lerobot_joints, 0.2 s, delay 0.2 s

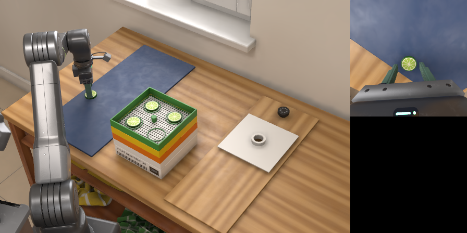R joints -23 59 55 0 66 89, 689 192 38, 0 -1 -100, -91 -41 0, 59. Torso joints 469. Base. Camera -714 -621 1352, 69 24 -68, 28 -96 -4
{"j1.pos": -22.7, "j2.pos": 59.0, "j3.pos": 54.6, "j4.pos": -0.3, "j5.pos": 66.4, "j6.pos": 88.5, "grip.pos": 53, "t1.pos": 468.6, "forward.pos": 0.0, "left.pos": 0.0, "turn_left.pos": 0.0}

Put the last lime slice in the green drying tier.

{"j1.pos": -22.6, "j2.pos": 59.3, "j3.pos": 54.7, "j4.pos": -0.3, "j5.pos": 66.0, "j6.pos": 88.4, "grip.pos": 53, "t1.pos": 468.6, "forward.pos": 0.0, "left.pos": 0.2, "turn_left.pos": 0.0}
